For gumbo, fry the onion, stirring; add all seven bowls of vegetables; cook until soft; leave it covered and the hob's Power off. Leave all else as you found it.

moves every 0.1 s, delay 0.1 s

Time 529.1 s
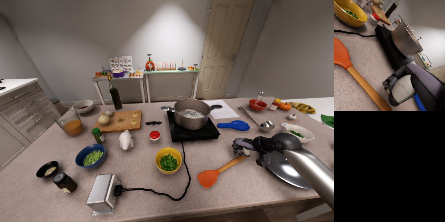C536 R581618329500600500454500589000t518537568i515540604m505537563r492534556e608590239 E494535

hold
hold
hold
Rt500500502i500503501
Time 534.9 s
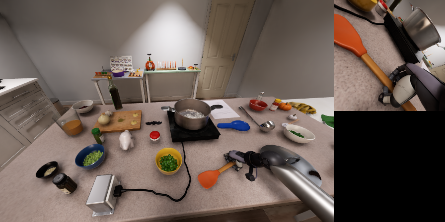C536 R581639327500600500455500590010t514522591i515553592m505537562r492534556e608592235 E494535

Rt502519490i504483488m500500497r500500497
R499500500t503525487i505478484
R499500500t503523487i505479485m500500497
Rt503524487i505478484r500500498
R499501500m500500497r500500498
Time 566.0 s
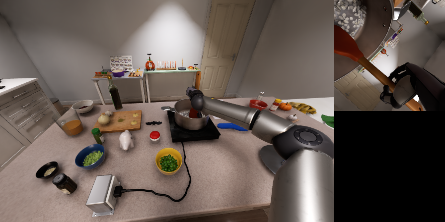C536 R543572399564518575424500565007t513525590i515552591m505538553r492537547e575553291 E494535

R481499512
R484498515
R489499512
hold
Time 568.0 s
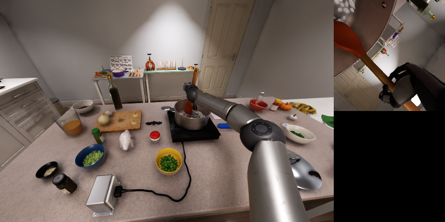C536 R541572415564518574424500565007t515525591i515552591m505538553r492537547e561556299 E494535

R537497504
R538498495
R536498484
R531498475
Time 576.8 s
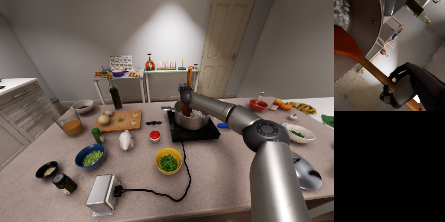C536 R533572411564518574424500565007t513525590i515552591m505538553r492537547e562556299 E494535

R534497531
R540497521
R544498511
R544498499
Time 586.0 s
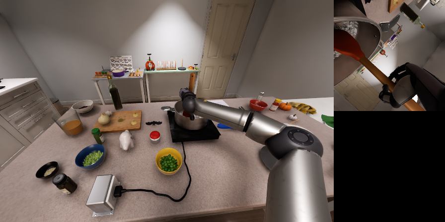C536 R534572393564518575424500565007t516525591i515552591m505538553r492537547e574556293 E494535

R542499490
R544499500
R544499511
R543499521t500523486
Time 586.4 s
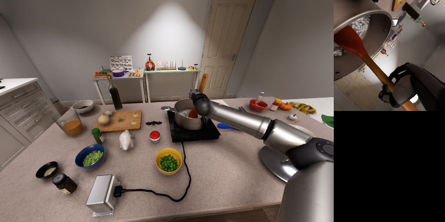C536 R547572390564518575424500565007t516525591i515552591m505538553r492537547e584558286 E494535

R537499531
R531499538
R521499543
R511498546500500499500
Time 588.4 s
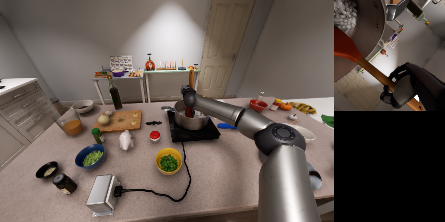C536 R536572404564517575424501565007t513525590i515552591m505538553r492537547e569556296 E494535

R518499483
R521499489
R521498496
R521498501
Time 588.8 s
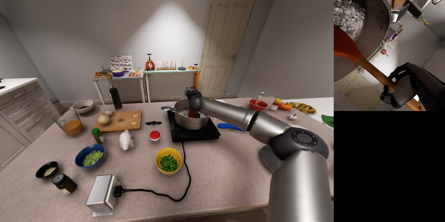C536 R542572398564518575424501565007t513525590i515552591m505538553r492537547e576556292 E494535

R519499506
R518499509t505523486e504506500
R514499512
R511499514
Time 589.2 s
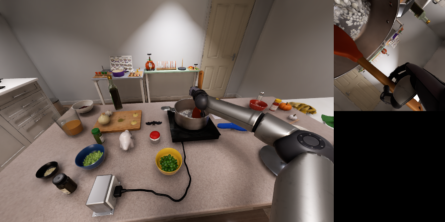C536 R548572400564518574424501565007t513525590i515552591m505538553r492537547e578556290 E494535

R507498515
R504498516
R500499515
R497499514
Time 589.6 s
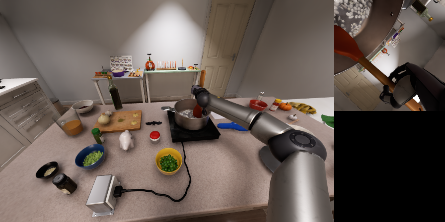C536 R551572405564518574424501565007t514525590i515552591m505538553r492537547e576558292 E494535

R494499512
R491498511
R489499509
R486499506
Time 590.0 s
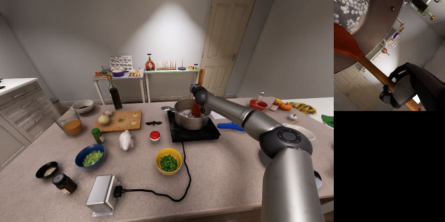C536 R549572409564518574424501565007t514525590i515552591m505538553r492537547e572558295 E494535

R485499503
R483498500
R482498496
R481498493
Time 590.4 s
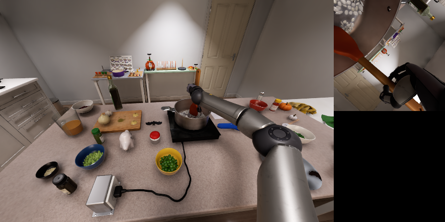C536 R545572410564518574424501565007t514525590i515552591m505538553r492537547e569558297 E494535

R481498488
R483498484
R486499480
R489499478
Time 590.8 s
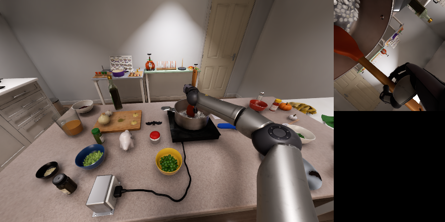C536 R539572407564518574424501565007t514525590i515552591m505538553r492537547e568557297 E494535

R494499475
R498498474
R505498474e522502487
R511499476e523503486
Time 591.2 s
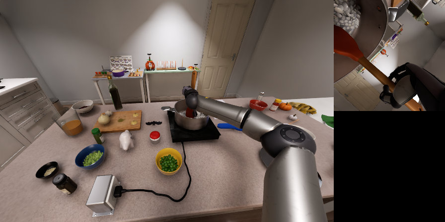C536 R538572401564518575424501565007t514525590i515552591m505538553r492537547e572555294 E494535

R518499480
R523499485
R528499491
R532499499
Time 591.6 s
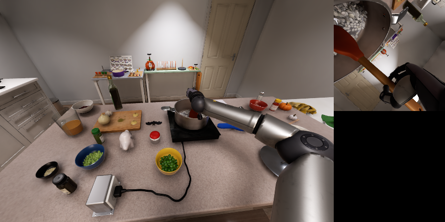C536 R543572395564518575424501565007t514525590i515552591m505538553r492537547e579556290 E494535

R534498508
R534498517
R530498526
R525499533
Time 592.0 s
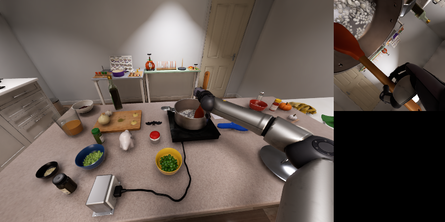C536 R554571397564518574424501565007t514525590i515552591m505538553r492537547e583557287 E494535

R517499538
R509499541
R498499542
R487499540
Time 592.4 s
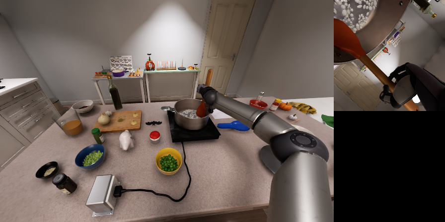C536 R560572408564518574424501565007t514525590i515552591m505538553r492537547e577558291 E494535

R475498533
R466498525
R459498514
R454498504
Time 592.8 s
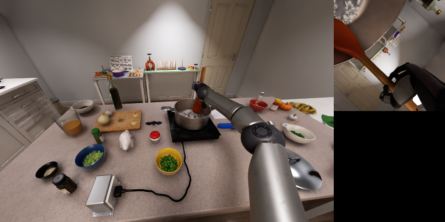C536 R553572420564518574424501565007t514525590i515552591m505538553r492537547e563559299 E494535

R453498492e486499504
R453498483
R457498472
R463497464
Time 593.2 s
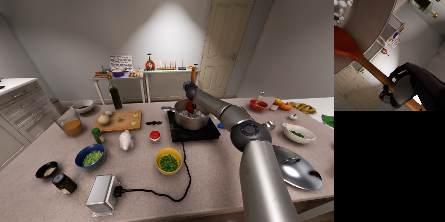C536 R541572419564518574424501565007t514525590i515552591m505538553r492537547e556559302 E494535

R471498457
R479498455
R488499465
hold
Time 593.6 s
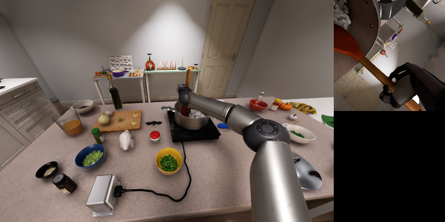C536 R530572406564518575424501565007t514525590i515552591m505538553r492537547e562555298 E494535

R497499490
hold
hold
hold
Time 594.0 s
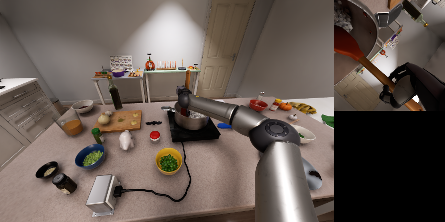C536 R529572403564518574424501565007t514525590i515552591m505538553r492537547e565553297 E494535

hold
hold
hold
hold
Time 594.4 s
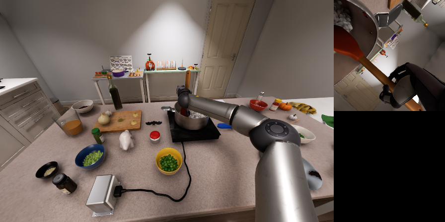C536 R529572403564518574424501565007t514525590i515552591m505538553r492537547e565553297 E494535

hold
R502499485
R506499472e524498487
R514498463e534499481
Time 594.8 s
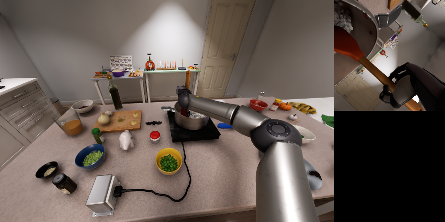C536 R530572401564518574424501565007t514525590i515552591m505538553r492537547e565553296 E494535

R523498463
R531498470
R537499479
R542499490
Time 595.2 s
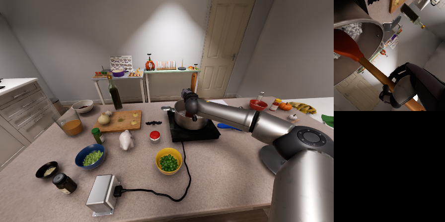C536 R537571391564517575424500565007t515525590i515552591m505538553r492537547e576553290 E494535

R544499501
R543499513
R539499524
R532499533
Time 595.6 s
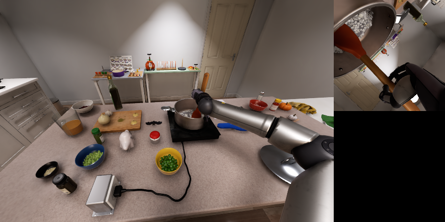C536 R550571392564518574424500565007t515525590i515552591m505538553r492537547e584555285 E494535

R524499538
R514499540
R504499540
R494499536
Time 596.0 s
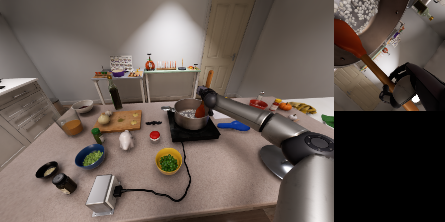C536 R558572403564518574424501565007t515525590i515552591m505538553r492537547e580556288 E494535

R486499532
R478498525
R473498518
R469498509
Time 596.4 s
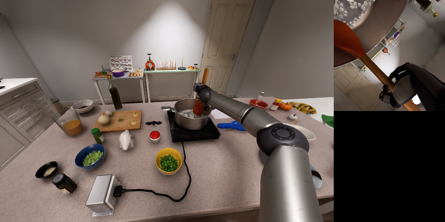C536 R554572414564518574424501565007t515525590i515552591m505538553r492537547e570556295 E494535

R468498501
R470498493e493500503
R472499487
R476499482
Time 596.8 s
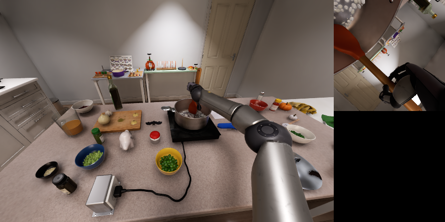C536 R545571414564518574424501565007t515525590i515552591m505538553r492537547e564556298 E494535

R480498479
R485498477
R490498476
R496498476
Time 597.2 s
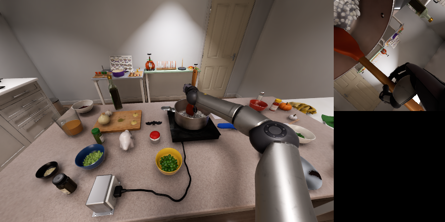C536 R539572409564518574424501565007t515525590i515552591m505538553r492537547e566555297 E494535

R501499478
R505498481
R508499484
R510499488
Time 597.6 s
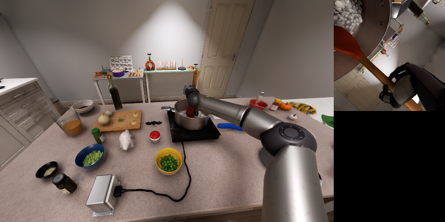C536 R540571402564518575424501565007t515525590i515552591m505538553r492537547e571554294 E494535

R512499491
R514499495
R515499498
R514499501
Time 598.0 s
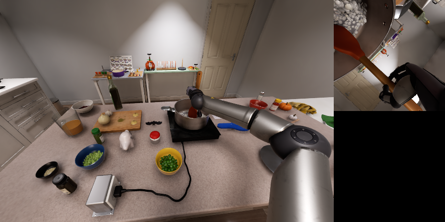C536 R544572400564518574424501565007t515525590i515552591m505538553r492537547e575553291 E494535

R514498504
R513498507
R512498510
R509499512
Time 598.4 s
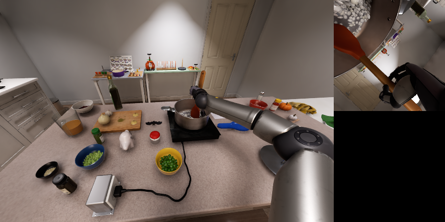C536 R548571401564518574424501565007t515525590i515552591m505538553r492537547e576554290 E494535

R507499514
R504499516
R501499517
R497499517
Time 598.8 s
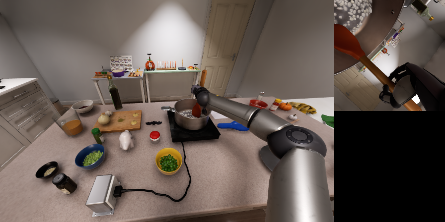C536 R551572406564518574424501565007t515525590i515552591m505538553r492537547e574555292 E494535

R493499516
R488499514
R483498512
R479498508
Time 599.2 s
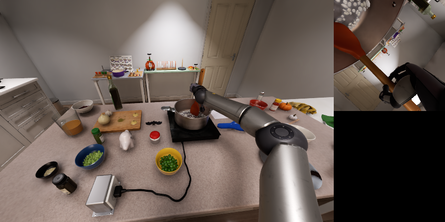C536 R549572412564518574424501565007t515525590i515552591m505538553r492537547e569555295 E494535

R475498503e485503508
R473498497
R472498490
R473499483
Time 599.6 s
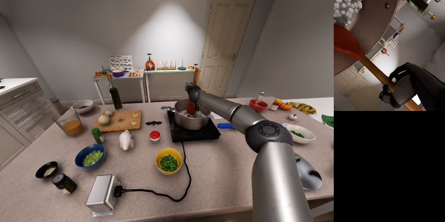C536 R542571413564518574424501565007t515525590i515552591m505538553r492537547e564556298 E494535

R474499476
R479498470
R484498466
R492498463
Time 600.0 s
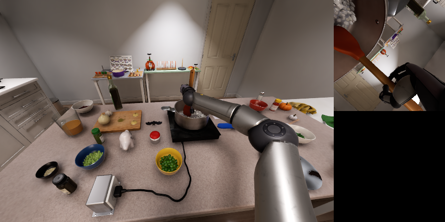C536 R535572407564518574424501565007t515525590i515552591m505538553r492537547e565554297 E494535

R500499462
R510499464e531498481
R519499467
R528498474t502523487i506477482
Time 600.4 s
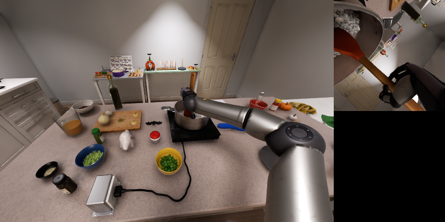C536 R535572395564518575424501565007t515525590i515552591m505538553r492537547e572552292 E494535

R534498482
R540499493
R542499503
R542499516
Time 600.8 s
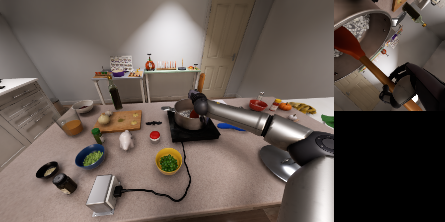C536 R544572390564518575424500565007t515525591i515552591m505538553r492537547e581553286 E494535

R539499526
R533499535
R524499541
R514499545
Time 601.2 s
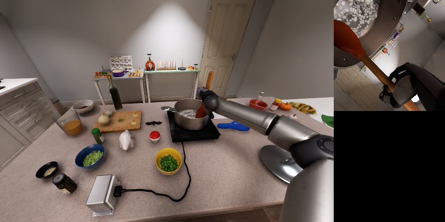C536 R558572399564518574424501565007t514525590i515552591m505538553r492537547e583555285 E494535

R504499546
R493499544
R483498540
R472498533
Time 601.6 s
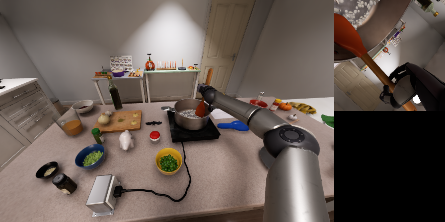C536 R560572413565518574424501565007t514525590i515552591m505538553r492537547e573556293 E494535

R464498525
R457498514
R454497504
R453498492e486499503
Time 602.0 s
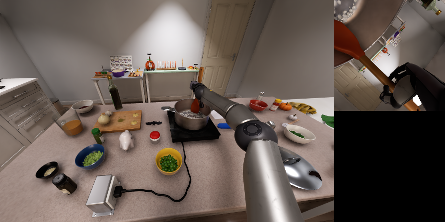C536 R551572421564518574424501565007t514525590i515552591m505538553r492537547e558558301 E494535

R454498482
R457498472
R463497464
R471498457
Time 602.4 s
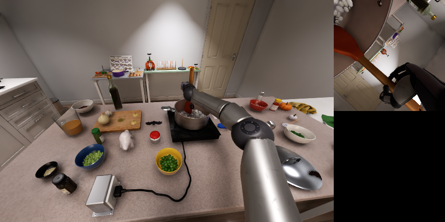C536 R536572416564518574424501565007t514525590i515552591m505538553r492537547e555556301 E494535

R480498455
R488498465
hold
R497499490
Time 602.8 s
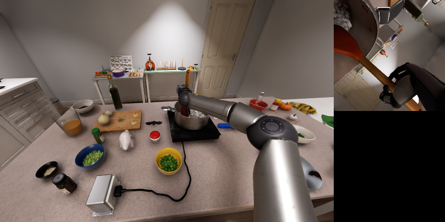C536 R530571404564518575424501565007t514525590i515552591m505538553r492537547e562551297 E494535

hold
hold
hold
hold
